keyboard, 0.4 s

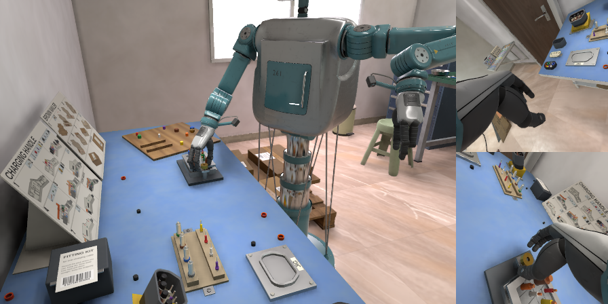R -99 485 1023, 0 100 0, -62 0 -79, 46, tips 15 16 124, 24 77 125, 6 78 126. L 412 307 715, 0 100 0, 23 0 97, 26, tips 15 -18 124, 15 -75 125, 7 -43 74. Base. Camera 554, -1 39 92, 100 2 0

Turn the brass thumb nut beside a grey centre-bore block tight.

R> a3 f1 s25 x1
